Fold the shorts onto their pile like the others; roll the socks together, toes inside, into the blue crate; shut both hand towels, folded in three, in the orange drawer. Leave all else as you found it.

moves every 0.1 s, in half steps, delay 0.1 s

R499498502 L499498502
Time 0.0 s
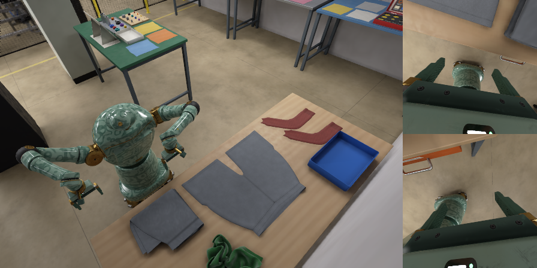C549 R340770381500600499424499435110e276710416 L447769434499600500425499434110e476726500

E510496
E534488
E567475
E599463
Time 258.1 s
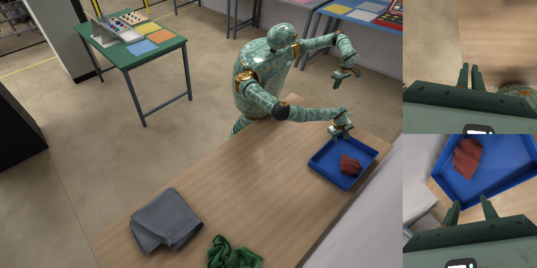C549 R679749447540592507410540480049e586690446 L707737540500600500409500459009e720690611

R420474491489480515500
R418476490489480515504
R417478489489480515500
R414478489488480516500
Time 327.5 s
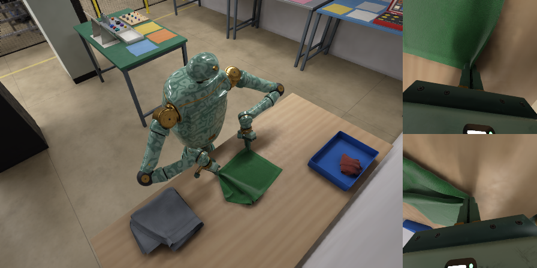C549 R508790423541591504423532555002e417744397 L560792467511593465436534568003e609727532

hold
hold
R500498500500498500510 L500498500501500498510
R500498500498496499508 L499498502501500498507
R497500500497494500500
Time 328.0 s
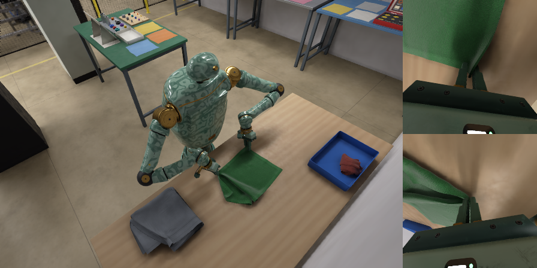C549 R508790424541591505423532555012e417744398 L561792467512593465436534569011e609727532

R496500502499492502507 L497498503500500500509
R497496500499492502500 L496496505
R497496500499490502512 L495496506500500500504
R496496502497486503500 L492498509503500503500
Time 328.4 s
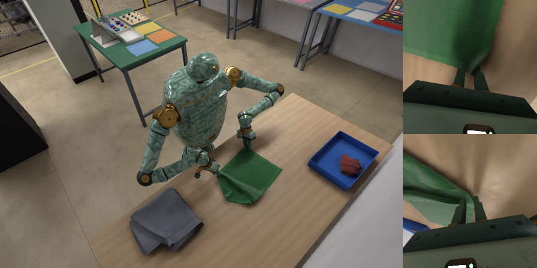C549 R507790424540591506420532550022e417743397 L560791468512593465436534569023e609727532

R493494502498482506500 L490498512507500504500
R487494502499478507500 L483498520510500506500e505490488
R482494506499474510500 L477498527515502507500e503490487
R481492507499472510500 L475498529516502509500
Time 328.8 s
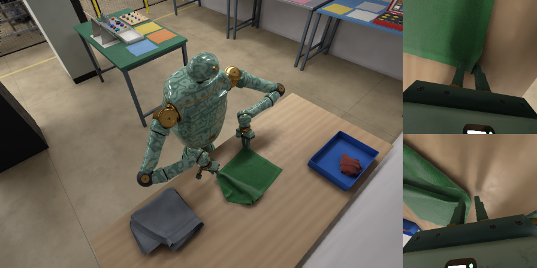C549 R505789424535593510412529537022e418742395 L557791471508595471435528570023e609727531

R484488507499474510504 L478498526516502509503
R489486504499474510500 L487494521516504506500
R494480500495474509504 L497486513517508504504
R497470497493474508500 L508472509516514503500
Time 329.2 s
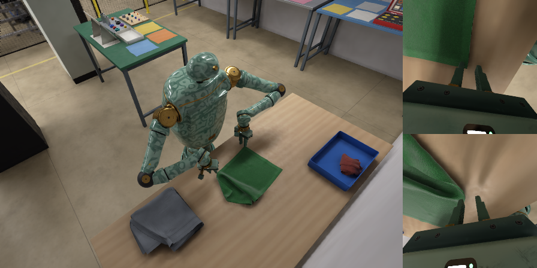C549 R502786425526595515404523518031e420739392 L554790476503598482436515575030e609725528

R501460496492474506504 L518456507517518502504
R504452493492474506500 L525444508516520500500
R505448491492474506500 L530442508516520500503
R507452492493476505500 L534448506513522500500
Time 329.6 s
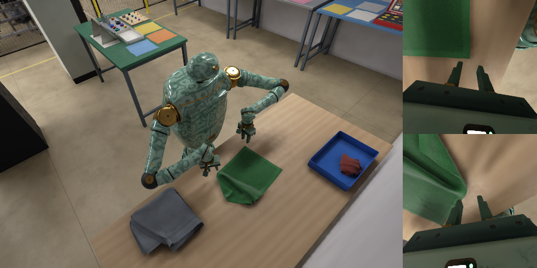C549 R502777424518597514402519498034e427734388 L558780478500600494446506584037e612716527

R507456492493478505504 L536454502510526501500
R508460491492480506500 L539460497507530498500
R508462491492480506500 L546464492503532497504
R509464492492480506500 L551466486500532500500
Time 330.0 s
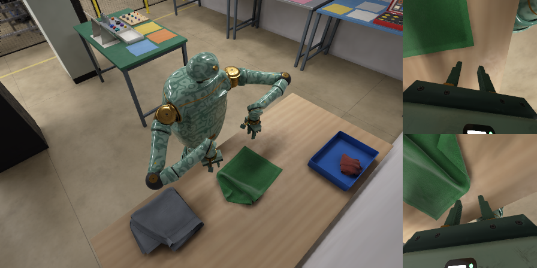C549 R504768422512599511403514481038e434728383 L566770477500600500464500593041e614707530

R512464492492482506504 L557468483500532500500
R513466490492482506500 L564470478500534500500
R513466490492482506500e539474491 L567470474500534500503
R515468492492482506500 L573472470501534498500
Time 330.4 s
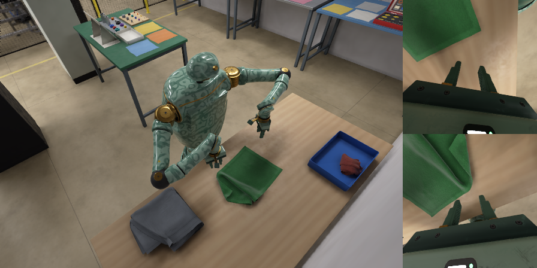C549 R507760420507600506406508467042e442721380 L579763473499600500489500599044e614703536

R515470492492482506503 L577476469500532497500
R515472492493482505500 L574480469498530499500
R514476493493484505500 L565484474500526500500
R511482493496490505500 L549488479501520498500
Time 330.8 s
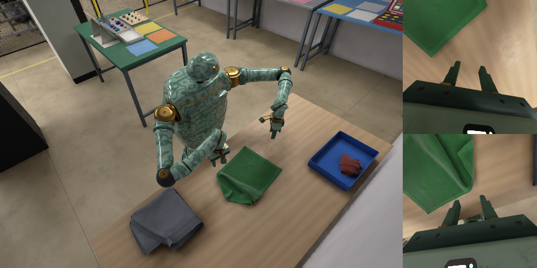C549 R510754418502600502411503454045e450715378 L595758466499600500512500599044e614701537

R508488497497492503500 L536492483498514499503
L518496492
hold
L500498500
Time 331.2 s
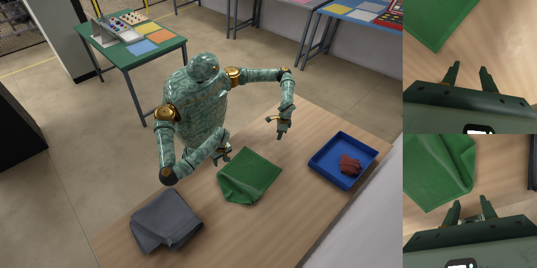C549 R512752418500600500414500450045e453711378 L601757464500600500520500598047e614702535

L500498500501500498500
hold
hold
R508502509 L499502492500502500500
R517506523500498500500 L500506482500506500500
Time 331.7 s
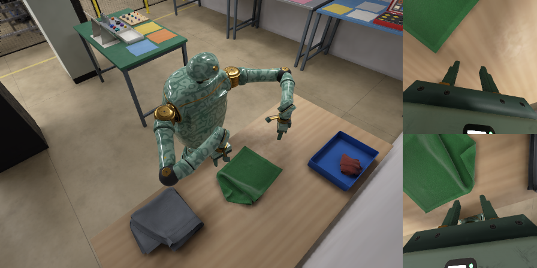C549 R511752418500600500414500450045e453712378 L601757463500600500520500598047e614701535

R530510536500494500500 L502510470500510500500
R540514545500494500500e564518518 L503512463500512500500
R550518556498492499500e574524524 L502516454500514500500
R553522561500492500500e579520531 L503520450499516502500
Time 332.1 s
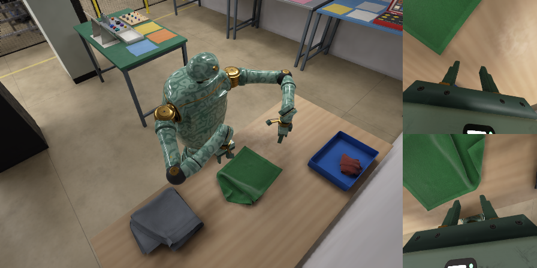C549 R518754425500600500415500447045e463713380 L601759457500600501527499596047e614703529

R553524561500492500500e575522535 L503522450497518500500
R551526560500490497500e567526539 L503522453498518499497
R548528557500490497500e561528542 L501522456498518499500
R547528556501492498500e556528545 L501522459498518499500
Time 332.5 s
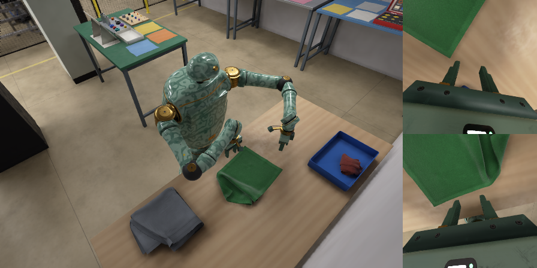C549 R529760437499600500419499442045e480718388 L602764447500600500539500592044e613707518

R545528555501492498500e550530546 L500524463500516500500
R544528551501490498500e545530546 L499524467500516500500
R541530548498490499500e541530548 L496526470498518499500
R539530547498492499497e535530548 L494526474498518499500
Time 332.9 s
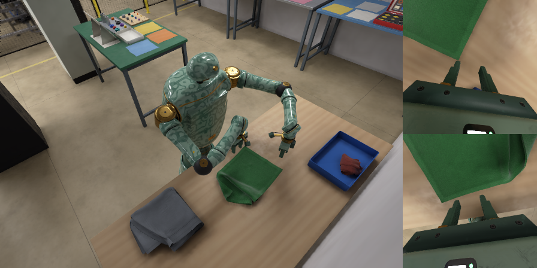C549 R539766449499600500423500437045e491724398 L602769438500600501550500586044e610711510

R539534547500494500497 L495528478497514500500
R540538545500494500500 L495530478499512502500
R540540545 L494532479499512502500
R538540545498496499500e524534558 L493534481497512500500
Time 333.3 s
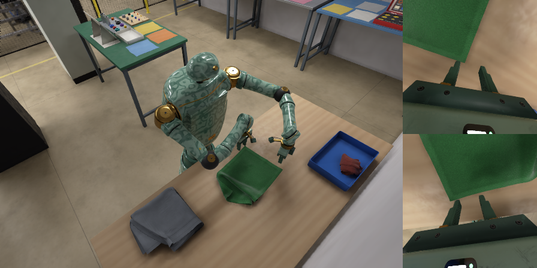C549 R548773459499600500426499433042e499730409 L601775433499600500560501580044e607715505

R534540540498496499500e519534558 L492534482497512500500
R531542534498496499500 L493534486497512500500
R522540527498496499500 L496532489497510500500
R514536517499496502500 L495532493499510502500
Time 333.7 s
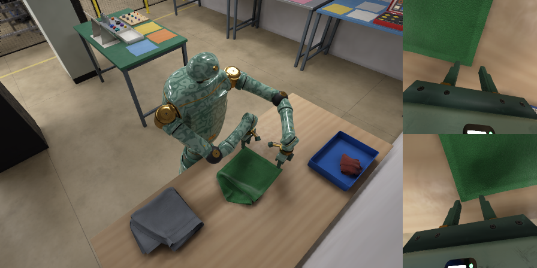C549 R556782468498600499428498431042e504736421 L600783429498600499567502574044e605720502

R508532507 L497528495
R502530501 L498528499
R499526502 L499524502498502499500
R499522502 L499522502
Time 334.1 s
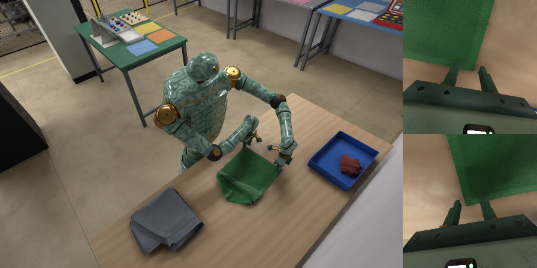C549 R558790470497600498429496430042e504740426 L600790428498600498570503571044e603724501

R500516500 L500518500
R498512499 L500512500
R498508499 L499508502
R500506500 L499508502
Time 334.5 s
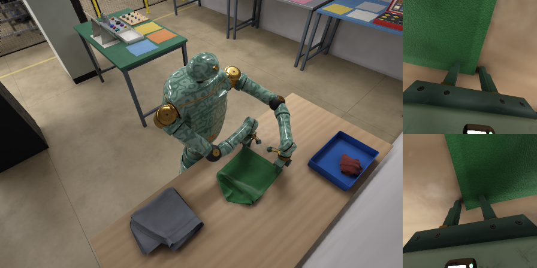C549 R558794470497600498429497430042e503742427 L600794428498600498571503571044e602726501

R500504500
L499508502
R500504500
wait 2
R500502500501500498495 L499508502503500500494
hold
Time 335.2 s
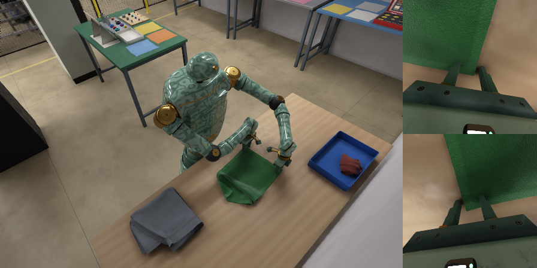C549 R558794470497600498429496430043e503742427 L600794428498600497571504571044e602726501

hold
hold
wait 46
R500504500500500500494 L502508504501500498494
hold
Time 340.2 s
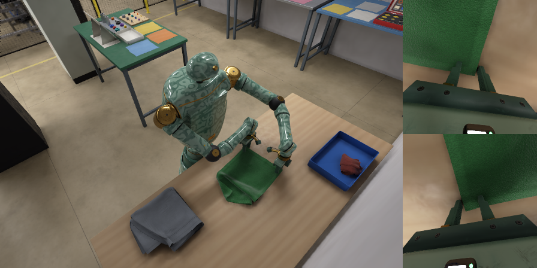C549 R558794470498600498429497430038e502742427 L600794428497600497571504571038e602726501

hold
hold
R500504500501500498496 L502508504503500500496
hold
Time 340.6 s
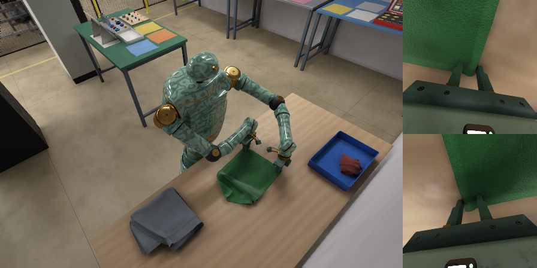C549 R558794470498600497429496430032e502742427 L599794428498600497571504571032e602726501

hold
R502504501500500500494 L502508504501500498494
hold
hold
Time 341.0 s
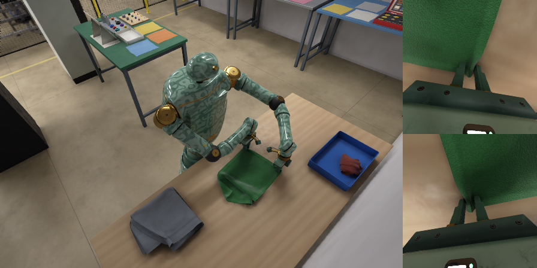C549 R558794470498600497429497429022e502742427 L599794427497600497571504570022e602727501

R499504502501500498496 L502508504503500500495
hold
hold
R502504501502500501500
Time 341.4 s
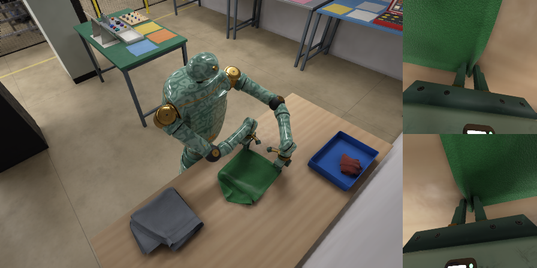C549 R558794470498600497429497429019e502742427 L599794427497600497571504570018e602726501

R502504501502500501495 L502506504501500498495
hold
hold
R499504502
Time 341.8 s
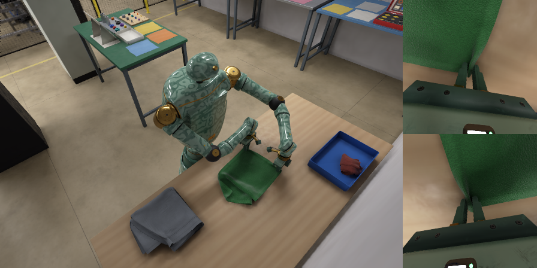C549 R558794470498600498429497429014e503742427 L599794428497600497571504570013e602726501

R499504502500500500496 L502506504501500498496
hold
R500504503500500500497
hold
